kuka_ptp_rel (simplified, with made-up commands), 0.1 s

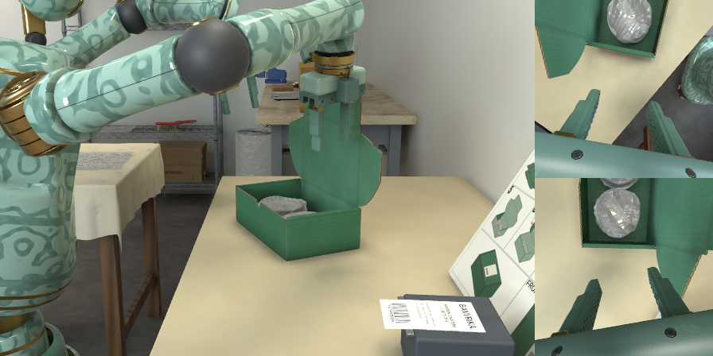R joints 132 52 -105 87 -104 109 -106, 570 -308 225, 8 15 -98, 96 25 12, 56. L joints 136 18 -103 90 143 -93 2, 535 30 245, 15 -13 -98, -99 5 -15, 56. Torso joints 211. Base. Camera 50 -1196 418, 40 88 -25, 91 -41 0

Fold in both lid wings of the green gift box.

R: PTP_REL {A1 -0.13, A2 -1.41, A3 0.38, A4 -3.64, A5 0.09, A6 -0.11, A7 0.75}
R: GRIP(54.1)
L: PTP_REL {A1 -1.49, A2 -2.28, A3 0.13, A4 -6.50, A5 0.40, A6 -0.92, A7 -3.04}
